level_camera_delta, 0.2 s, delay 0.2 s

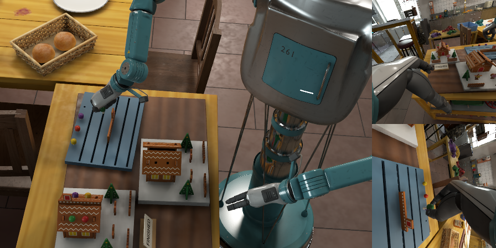R -166 1480 1398, -10 91 41, -87 12 -47, 5, tips 15 33 124, 15 61 125, 7 44 63. L 286 1382 985, -20 87 46, 92 1 39, 96, tips 15 12 123, 21 -106 124, 4 -106 125. Base. Camera 1624, 6 74 67, 100 -8 0

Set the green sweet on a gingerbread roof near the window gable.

R550478420521479493495t501510497i502491497m500500500 L500500500 B500500500
